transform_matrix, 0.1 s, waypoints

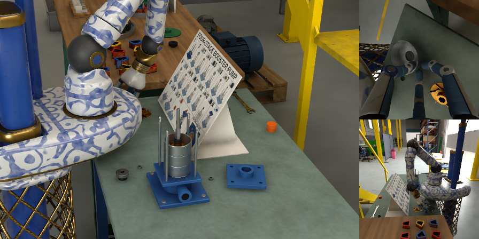R 247 208 28, -46 12 -88, 85 -22 -47, 12, tips 0 -14 147, 13 7 147, -12 7 147. Base. Camera -505 -1480 958, 45 76 -47, 87 -50 2
matrix: 0.250 0.852 -0.460 0.247 0.968 -0.220 0.119 0.208 0.000 -0.475 -0.880 0.028; gripper: 0.012; thumb: 0.000 -0.014 0.147; index: 0.013 0.007 0.147; middle: -0.012 0.007 0.147
base: 0.000 0.000 0.000

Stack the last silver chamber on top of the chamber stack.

matrix: 0.251 0.855 -0.454 0.247 0.968 -0.222 0.116 0.208 -0.002 -0.469 -0.883 0.029; gripper: 0.006; thumb: 0.000 -0.015 0.147; index: 0.009 0.004 0.147; middle: -0.007 0.004 0.147
